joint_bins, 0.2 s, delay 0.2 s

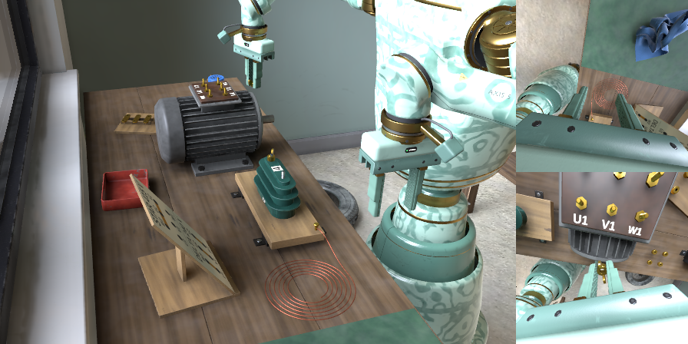R joints 99 71 -94 125 121 -106 64, 398 -310 207, 0 -1 -100, 40 -91 1, 17. L joints 69 83 -51 121 134 -123 -9, 383 399 258, 0 0 -100, 100 1 0, 52. Torso joints 294. Base. Camera 788 1015 716, -25 -83 -49, -96 29 0

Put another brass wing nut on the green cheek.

128 105 128 133 127 128 126 0 128 128 128 128 128 128 128 120 128 128 128 128
